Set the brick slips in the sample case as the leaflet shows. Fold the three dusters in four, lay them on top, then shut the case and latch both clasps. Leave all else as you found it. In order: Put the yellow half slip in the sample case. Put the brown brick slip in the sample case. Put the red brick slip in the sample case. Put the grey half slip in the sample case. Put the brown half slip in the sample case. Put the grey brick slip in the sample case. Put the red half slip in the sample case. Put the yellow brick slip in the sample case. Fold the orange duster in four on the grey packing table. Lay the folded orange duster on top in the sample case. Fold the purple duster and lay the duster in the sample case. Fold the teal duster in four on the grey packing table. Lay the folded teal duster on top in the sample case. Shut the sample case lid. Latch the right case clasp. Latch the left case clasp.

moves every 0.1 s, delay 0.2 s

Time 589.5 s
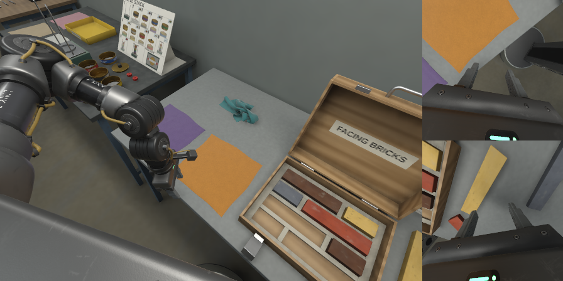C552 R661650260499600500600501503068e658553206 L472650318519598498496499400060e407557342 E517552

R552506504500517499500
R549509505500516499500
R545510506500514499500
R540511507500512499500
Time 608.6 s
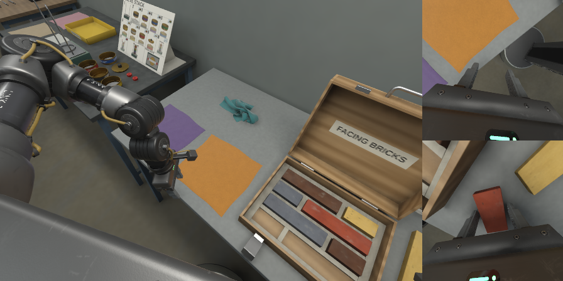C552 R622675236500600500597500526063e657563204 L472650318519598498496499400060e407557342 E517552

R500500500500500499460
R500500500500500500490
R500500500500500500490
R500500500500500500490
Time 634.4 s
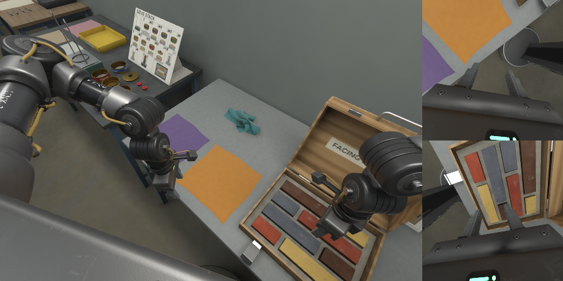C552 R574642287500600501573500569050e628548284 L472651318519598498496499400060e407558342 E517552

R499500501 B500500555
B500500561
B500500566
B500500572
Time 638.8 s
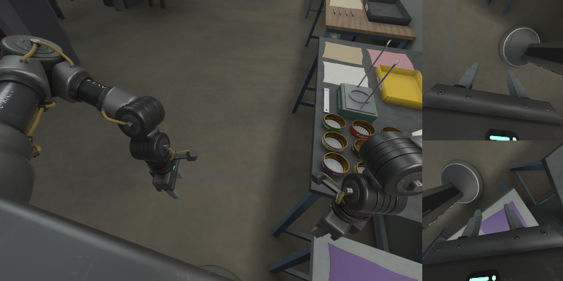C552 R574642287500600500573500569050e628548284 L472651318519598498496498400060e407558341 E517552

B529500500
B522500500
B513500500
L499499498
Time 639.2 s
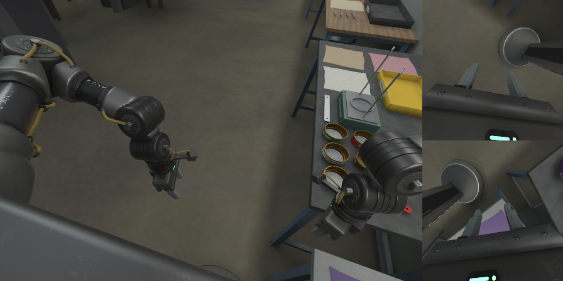C552 R574643286500600500573500569050e628548283 L472651318519598497496498400060e407558341 E517552

B500500496
B500500491
B500500484
B500500478
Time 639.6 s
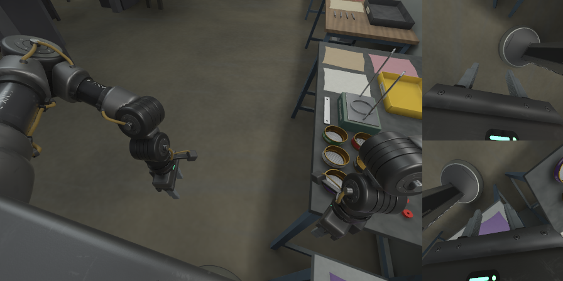C552 R574642287500600500573500569050e628548283 L472651318519598498496498400060e407558341 E517552

B500500473
B500500468
L501500499 B500500462
R500499498500501500500 B500500456
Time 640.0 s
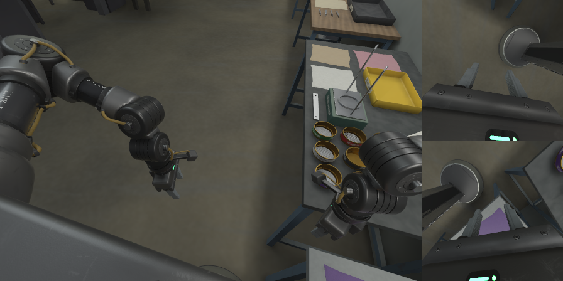C552 R574642287500600500573500569050e628548284 L472651318519598498496498400060e407558341 E517552

B500500452
B500500447
B500500442
R501500500 B500500438
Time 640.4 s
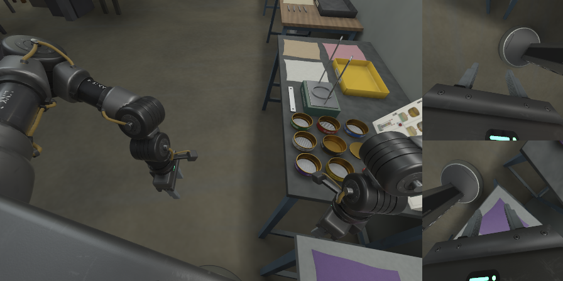C552 R574642287500600500573500568050e629548284 L473651318519598498496499400060e408558342 E517552

B500500433
L501499499 B500500430
B500500427
B500500424
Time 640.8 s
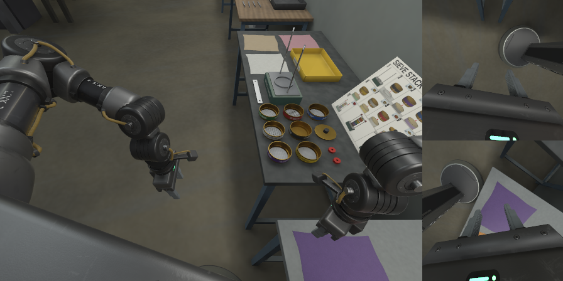C552 R574642287500600500573500568050e629548283 L473651318519598498496498400060e408558341 E517552

B500500422
R500500499 B500500418
B500500417
B500500415
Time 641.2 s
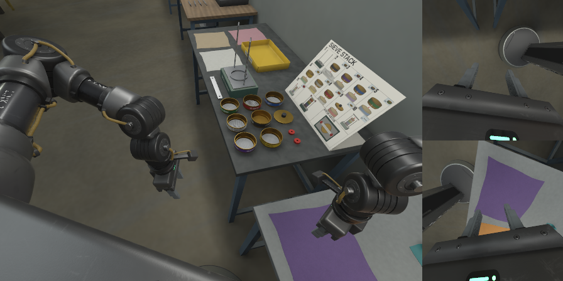C552 R574642287500600500573500568050e629548283 L473651318519598498496498400060e408558341 E517552

B500500415
B500500414
B500500413
B500500412
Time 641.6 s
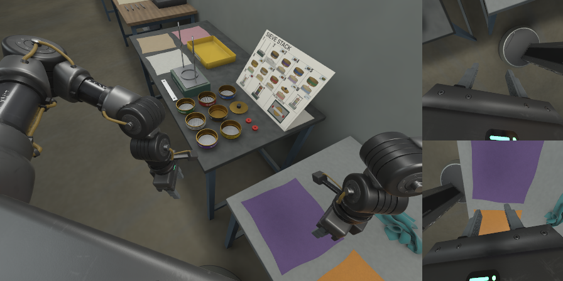C552 R574642286500600500573500568050e628548284 L473651318519598498496498400060e408558342 E517552

B500500414
B500500415
B500500417
B500500418
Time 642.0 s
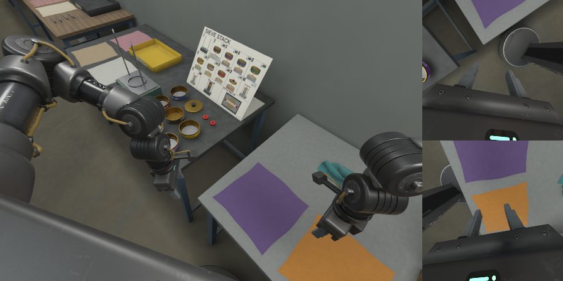C552 R574642286500600500573500568050e629548283 L473651318519598498496498400060e408558341 E517552

B500500420
B500500423
B500500427
B500500428
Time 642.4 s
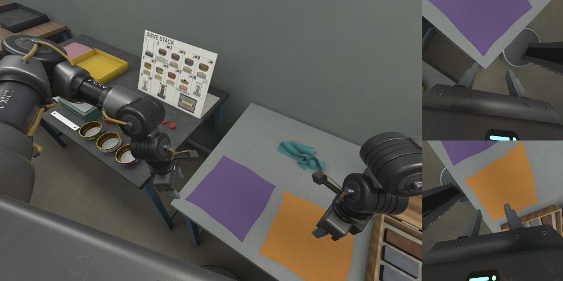C552 R574642286500600500573500568050e629548283 L473651318519598498496498400060e408558342 E517552

B500500431
B500500436
B500500441
L499500500 B500500445
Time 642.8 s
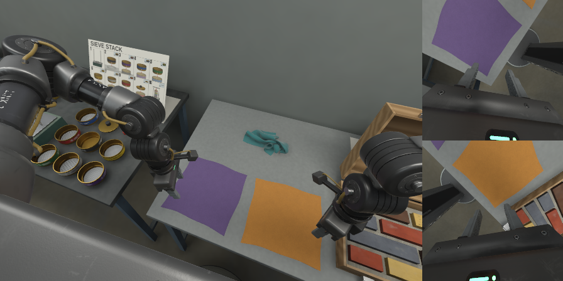C552 R574642286500600500573500568050e629548284 L473651318519598498496498400060e408558342 E517552

B500500449
B500500455
R499500500 B500500460
B500500465
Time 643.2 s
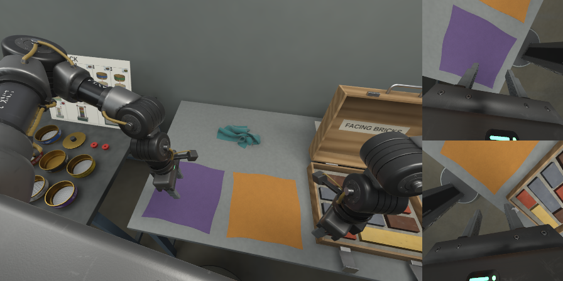C552 R574642286500600500573500568050e628548284 L473651318519598498496498400060e408558342 E517552

B500500471
L499500500 B500500476
B500500482
R499500501 L498500500 B500500488
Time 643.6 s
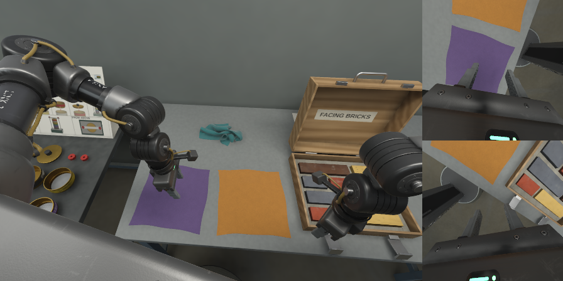C552 R574642287500600500573500568050e628548284 L473651318519598498496498400060e408558342 E517552

B500500495
hold
hold
hold
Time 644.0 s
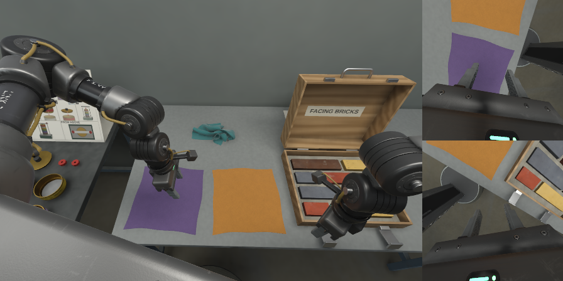C552 R574642287500600500573500568050e628548284 L472651318519598498496499400060e407558342 E517552

hold
hold
E492505
E474515
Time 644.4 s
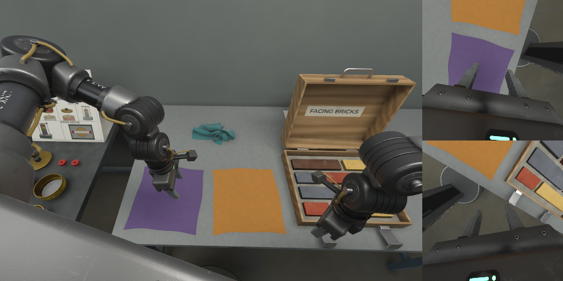C552 R574642287500600500573500568050e628548284 L472651318519598498496498400060e407558341 E517552

E458523
E458523
hold
hold
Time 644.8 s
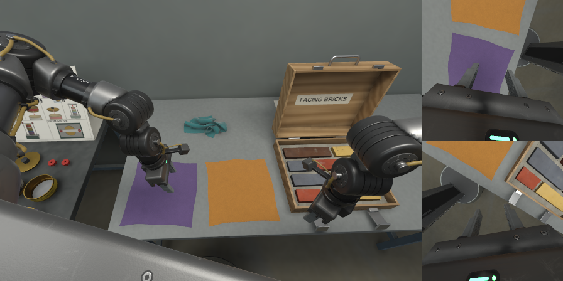C555 R569641293500600500567500574050e623547295 L465650317519598499504498400060e398557334 E513554

hold
hold
hold
hold
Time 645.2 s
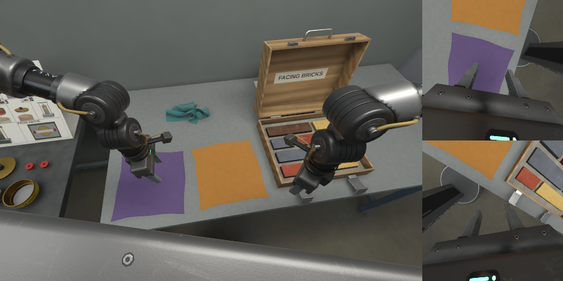C558 R562640301500600500560500580050e616546308 L457649314519598501514499401060e389556325 E507557

hold
R497503506500498500500 L503502504500500501500
R494506513500496500500 L507504509500500503497
R490510521500493500500 L511507516500499504500
R488513528500490500500 L513510521500499505500
R485518536500487500500 L516514525499499506500
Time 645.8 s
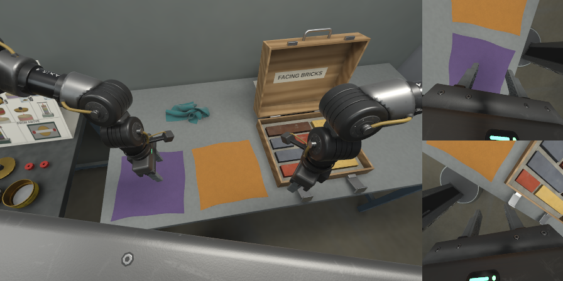C558 R561641302500600500558500581050e615547309 L457649315518598501514499401060e391556326 E507557

R482522541500486500500 L518516528499499507497
R481525544500485500500 L520519530500499507500
R482526544500485501497e473514512 L519520529500500506500
R483526543501485501500e470513512 L518521528500500505500
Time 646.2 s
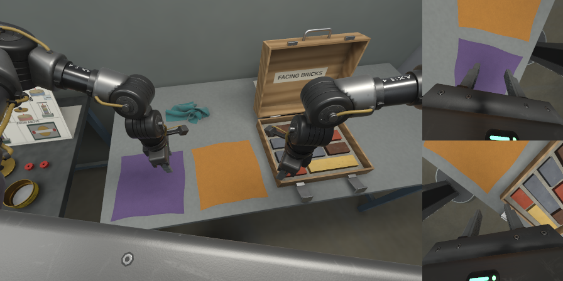C558 R556647314500600500545500589050e608552312 L463654324510599500515499401054e404558331 E507557

R483527543501485500500 L518522527500499504495
R483528542501485500500 L517523525501499503500
R484530542501484500500 L517524525
R486532542501484500500 L516526524e526515500
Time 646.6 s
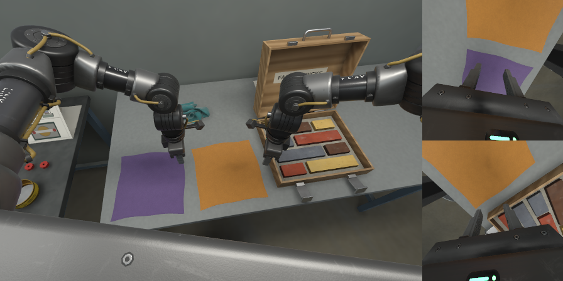C558 R547660334500600499523501597047e596558317 L471664337501600499516499401049e419563335 E507557

R486532541501485500497 L515526523500500500495e527515499
R488530536501487500500 L512525520
R490527531501489500500 L511523516
R493523525501491500500 L508520512501500500500
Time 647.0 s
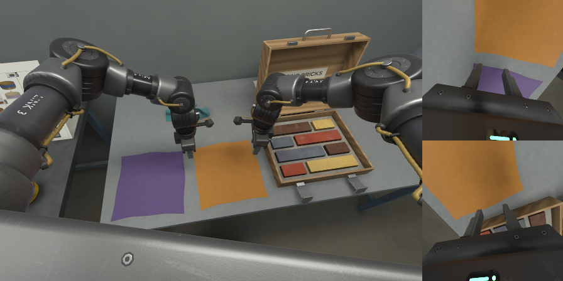C558 R541673351500600499501501600044e579567320 L478674347500600499517500401044e430569335 E507557

R494519521502493500500 L507517510
R496515516501494500500 L504512507
R497510511501496500500 L504509504500500500497
R498505506501498500500 L502505503
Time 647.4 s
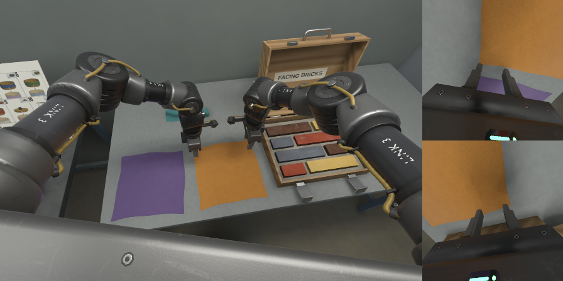C558 R538683362500600499487501599044e563577319 L482683353500600500517500401044e438576333 E507557

R499502502
hold
hold
hold
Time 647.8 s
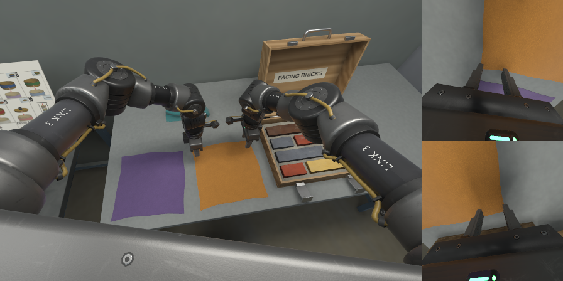C558 R537685365500600500483500599044e556581317 L483686354500600500517500401041e440578333 E507557

hold
R500501500 L500501500
R500503499 L500503500
R500505499 L500505499
R501506499 L500506499
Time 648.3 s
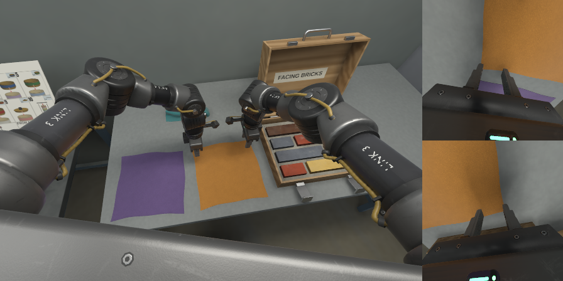C558 R537685366500600500484500599044e556581317 L483686354500600500517500401041e440578333 E507557

R501506499 L500506499
R500506498 L500506500
R500506499 L500506500
R500506499 L500506499
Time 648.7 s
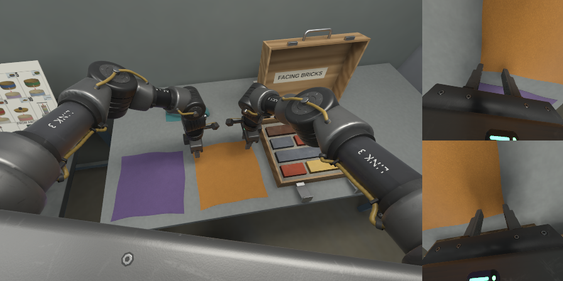C558 R537688365500600500484500599044e555583316 L483688354500600500517500401041e441579332 E507557

R500506499 L499506499
R501506499 L499506499
R501506499 L500506499
R501506500 L501505499
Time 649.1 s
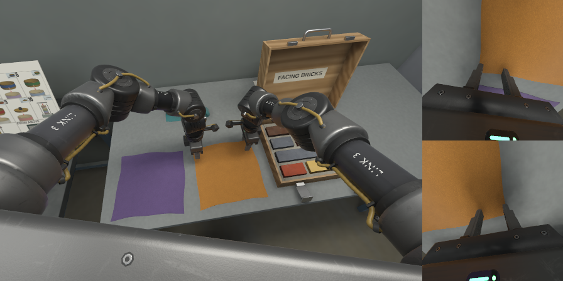C558 R537691365500600500484500599044e553585315 L483691354500600500517500401041e442581331 E507557

R500506499 L500505500
R500506499 L500505500
R500504499 L500504500
R500501500
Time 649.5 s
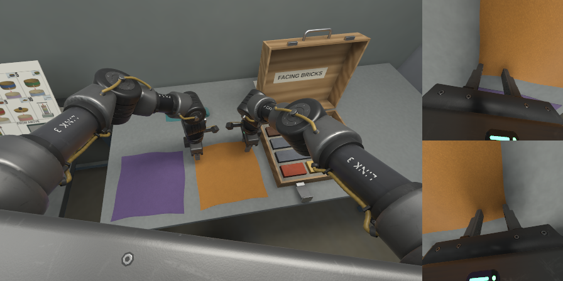C558 R537693365500600500484500599044e551588313 L483693354500600500517500401041e443583331 E507557

R500500500500500500497
hold
hold
R501500500
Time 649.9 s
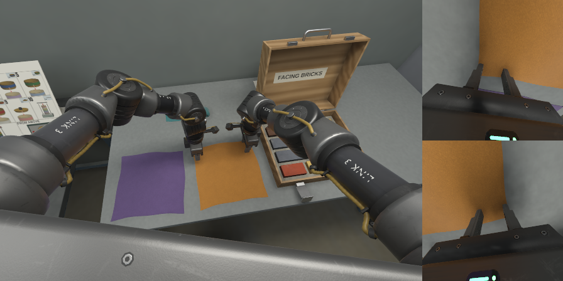C558 R537694364500600500484500599041e550589313 L483694354500600500517500401041e443584330 E507557

hold
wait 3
R500501500 L500501499
R500502500 L500502500
L500502500
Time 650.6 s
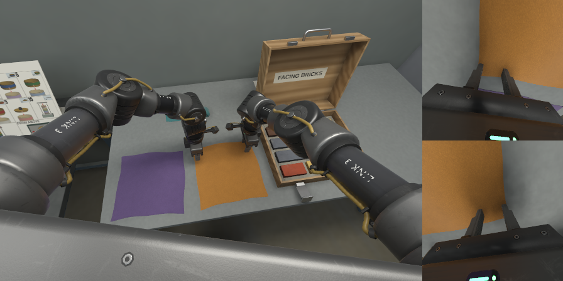C558 R538694364500600500484500599041e550589313 L483694354500600500517500401041e443584330 E507557

R500503500
L500503500
R500503499500500500497 L500503500500500500496
hold
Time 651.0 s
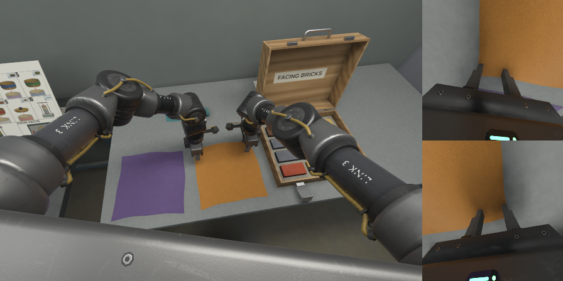C558 R538694365500600500484500599041e549590312 L483694354500600500517500401041e443584331 E507557

hold
hold
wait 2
R500503500499500500495 L500503500500500500495
hold
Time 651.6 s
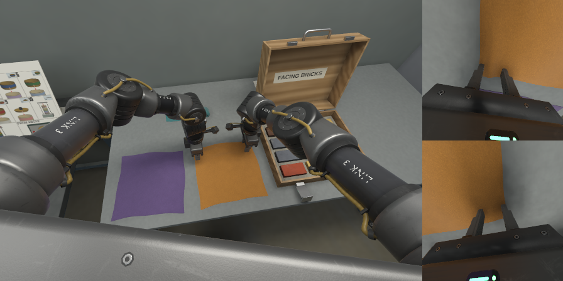C558 R538694365500600501484499599038e550590313 L483694354500600500517500401038e443584331 E507557

hold
hold
R500503499500500500496 L500503500500500500496
hold
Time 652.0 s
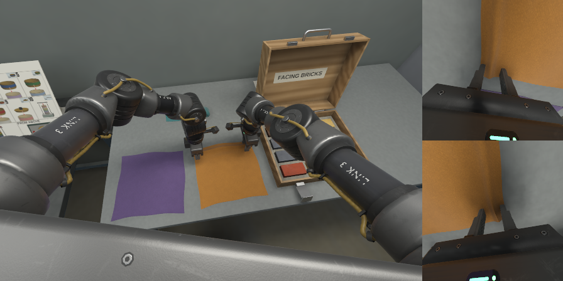C558 R538694365500600500484500599033e548591312 L483694354500600500517500401033e443584331 E507557

hold
hold
R500503499500500500496 L500503500500500500496
hold
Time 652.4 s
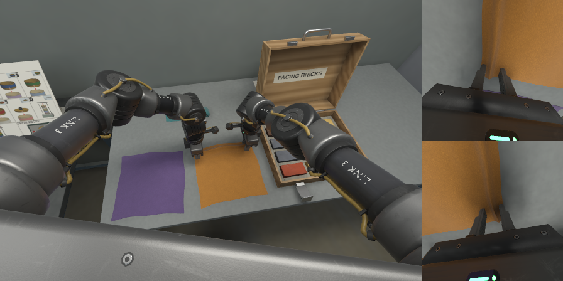C558 R538694365500600500484500599029e549590312 L483694354500600500517500401029e443584331 E507557

hold
hold
R500503499499500500495 L499503500500500500495
hold
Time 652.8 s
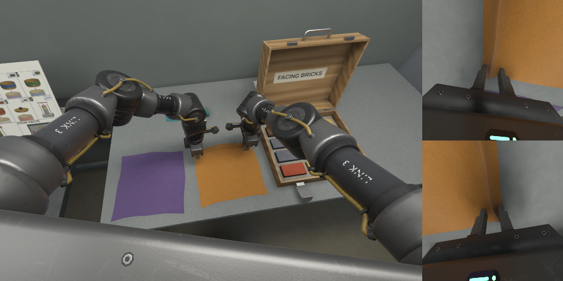C558 R538694365500600501484499599025e549590313 L483694354500600500517500401025e443584331 E507557

hold
hold
R500503499500499500496 L500503500500500500496
hold
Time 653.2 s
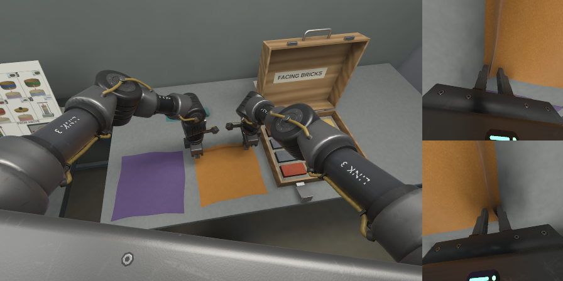C558 R538694365500600500484500599020e548590312 L483694354500600500517500401020e443584331 E507557

hold
hold
R500503499499500501495 L499503501499500500496
hold
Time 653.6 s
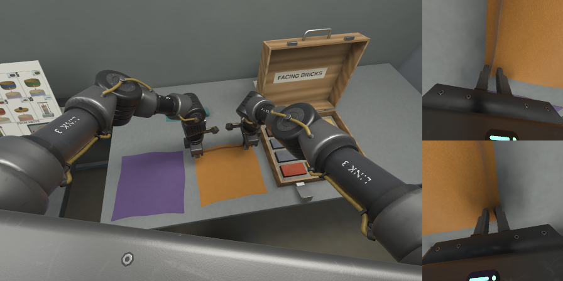C558 R538694365500600501483499599017e549590312 L483694354500600501517500401017e443584331 E507557

hold
L500503500
R500504499500500500497 L500503500500500501496
R500503499500500500497
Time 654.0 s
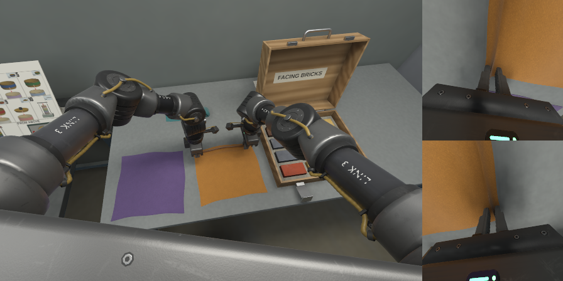C558 R537694365499600500483500599012e549590312 L483694354500600500517500401013e443584331 E507557

hold
hold
R500504498499500500497 L499504500500500500497
L499503500
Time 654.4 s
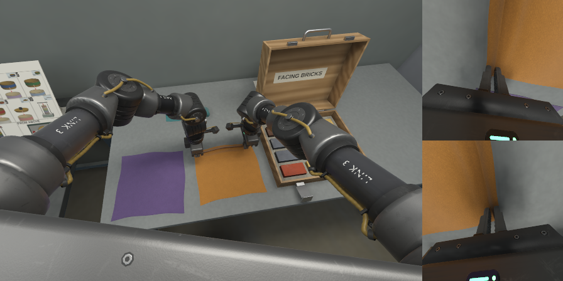C558 R537694365500600501483499599009e549590312 L483694354500600500517500401008e443584331 E507557

R500503498500500500504 L499503499500500500504
hold
R500503499499500500495 L500503500500500500495
hold
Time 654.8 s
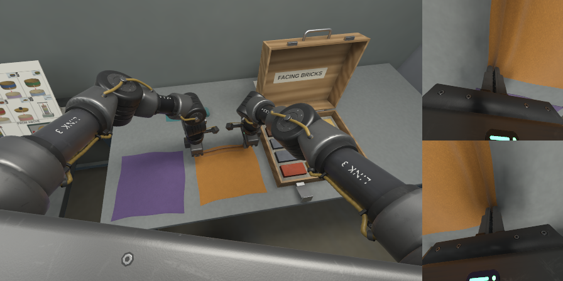C558 R538694365500600501483499599003e550590312 L483694354500600500517500401003e443584331 E507557

R500503499
hold
hold
L499504500
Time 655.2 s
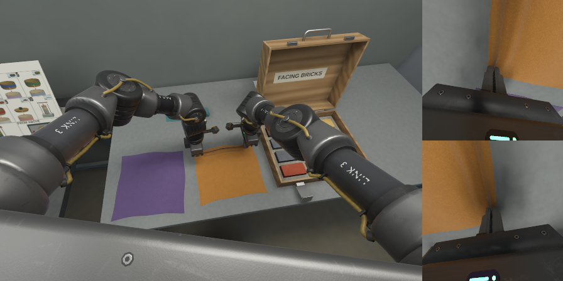C558 R538694365500600500483500599002e549591312 L483694354500600501517501401002e443584331 E507557

hold
L499503500
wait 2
R501501498500501500500 L500500499
R501497497501501500500 L500496499
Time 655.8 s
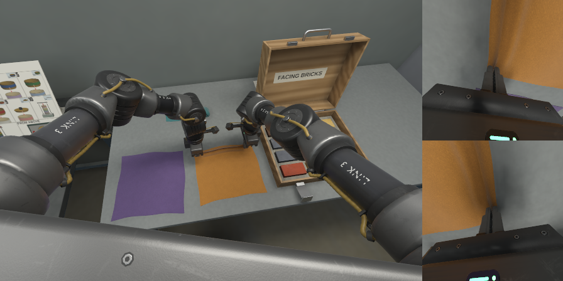C558 R537694365500600500483500599002e548591312 L483694354500600500517500401002e443584331 E507557

R501491497502500500500 L500490499502501501500
R501485497 L500485497503500501500
R501480494503500501500 L501480494504500500500
R501478491504500501500 L501478491504500500500
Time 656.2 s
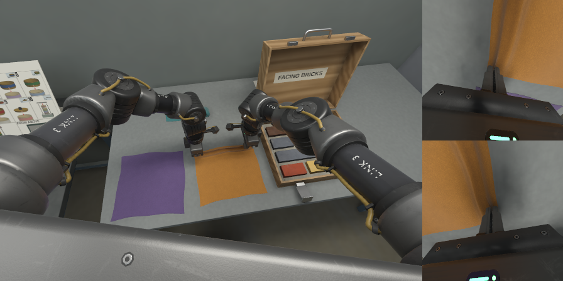C558 R538692364500600502484498599002e555587314 L483692353499600501516501401002e442583331 E507557

R501477489505500501500 L502478488504500501500
R502480486504500501500 L503481486504500501500
R503482484504500501500 L503483484504500501500
R504485482504500501500 L503484483504500501500
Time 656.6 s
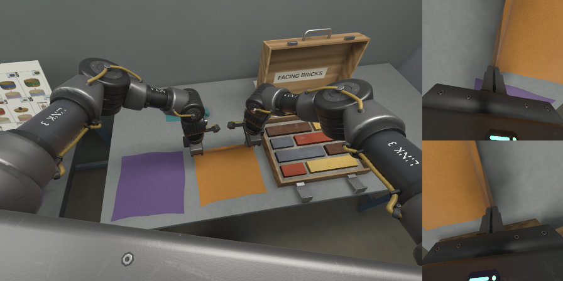C558 R538685362499600506484494598002e570578318 L483685351499600506516507402002e437577333 E507557

R503487480504500501500 L503487481504500501500e502493502
R504489478504500501500 L504489479504500501500e505493502
R504491478504500501500 L504491478504500501500
R505492478504500501500 L504493477504500501500
